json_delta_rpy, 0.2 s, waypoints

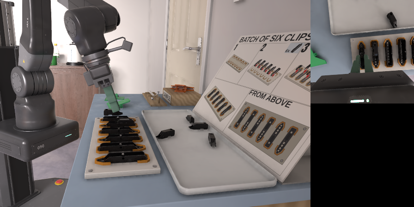R 513 -79 53, 27 21 -94, 61 -79 0, 11. Camera 867 -558 214, -42 87 -24, 89 44 4

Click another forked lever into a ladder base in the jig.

{"arm": {"position": {"x": 0.5, "y": 0.8, "z": -5.5}, "grip": 0.00}}
